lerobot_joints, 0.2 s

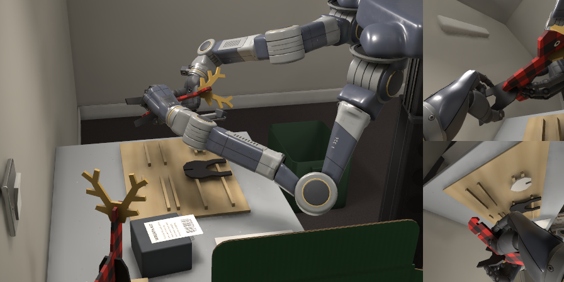R joints -46 90 109 88 -36 -90 97, 602 -11 1000, 72 70 1, -29 31 -91, 0, tips 15 38 124, 21 54 125, 4 52 126, -12 49 122, -27 47 108. L joints 45 44 -61 84 109 -32 -66, 621 75 1041, 54 -62 -57, -37 43 -82, 40, tips 15 -9 124, 16 -83 125, 6 -45 63, -10 -43 56, -22 -42 51. Torso joints 579. Base. Camera 385 1457 1662, 5 -89 -46, -100 -6 1
{"right_j1.pos": -46.2, "right_j2.pos": 90.2, "right_j3.pos": 109.2, "right_j4.pos": 87.7, "right_j5.pos": -35.5, "right_j6.pos": -90.2, "right_j7.pos": 96.9, "right_grip.pos": 0, "right_thumb_x.pos": 14.6, "right_thumb_y.pos": 38.2, "right_thumb_z.pos": 124.2, "right_index_x.pos": 20.7, "right_index_y.pos": 54.3, "right_index_z.pos": 125.2, "right_middle_x.pos": 4.4, "right_middle_y.pos": 52.1, "right_middle_z.pos": 125.8, "right_ring_x.pos": -12.2, "right_ring_y.pos": 49.4, "right_ring_z.pos": 121.7, "right_little_x.pos": -26.9, "right_little_y.pos": 46.9, "right_little_z.pos": 107.6, "left_j1.pos": 45.2, "left_j2.pos": 43.7, "left_j3.pos": -60.9, "left_j4.pos": 83.7, "left_j5.pos": 108.9, "left_j6.pos": -32.4, "left_j7.pos": -66.2, "left_grip.pos": 41, "left_thumb_x.pos": 15.0, "left_thumb_y.pos": -9.3, "left_thumb_z.pos": 124.4, "left_index_x.pos": 15.6, "left_index_y.pos": -82.6, "left_index_z.pos": 125.4, "left_middle_x.pos": 6.4, "left_middle_y.pos": -45.2, "left_middle_z.pos": 62.6, "left_ring_x.pos": -9.9, "left_ring_y.pos": -43.3, "left_ring_z.pos": 56.1, "left_little_x.pos": -22.1, "left_little_y.pos": -42.2, "left_little_z.pos": 50.9, "t1.pos": 579.5, "forward.pos": 0.0, "left.pos": 0.0, "turn_left.pos": 0.0}

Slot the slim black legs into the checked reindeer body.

{"right_j1.pos": -46.3, "right_j2.pos": 90.2, "right_j3.pos": 109.1, "right_j4.pos": 87.7, "right_j5.pos": -35.5, "right_j6.pos": -90.2, "right_j7.pos": 97.0, "right_grip.pos": 0, "right_thumb_x.pos": 14.7, "right_thumb_y.pos": 66.7, "right_thumb_z.pos": 110.5, "right_index_x.pos": 19.6, "right_index_y.pos": 36.1, "right_index_z.pos": 116.7, "right_middle_x.pos": 4.7, "right_middle_y.pos": 46.0, "right_middle_z.pos": 122.8, "right_ring_x.pos": -11.9, "right_ring_y.pos": 45.8, "right_ring_z.pos": 119.8, "right_little_x.pos": -27.1, "right_little_y.pos": 45.7, "right_little_z.pos": 107.6, "left_j1.pos": 45.7, "left_j2.pos": 43.2, "left_j3.pos": -61.7, "left_j4.pos": 85.0, "left_j5.pos": 107.8, "left_j6.pos": -31.6, "left_j7.pos": -65.0, "left_grip.pos": 25, "left_thumb_x.pos": 16.6, "left_thumb_y.pos": -32.3, "left_thumb_z.pos": 121.5, "left_index_x.pos": 17.0, "left_index_y.pos": -59.9, "left_index_z.pos": 121.5, "left_middle_x.pos": 6.4, "left_middle_y.pos": -44.3, "left_middle_z.pos": 63.1, "left_ring_x.pos": -10.0, "left_ring_y.pos": -43.5, "left_ring_z.pos": 55.9, "left_little_x.pos": -21.8, "left_little_y.pos": -42.3, "left_little_z.pos": 51.0, "t1.pos": 579.5, "forward.pos": 0.0, "left.pos": 0.0, "turn_left.pos": 0.0}
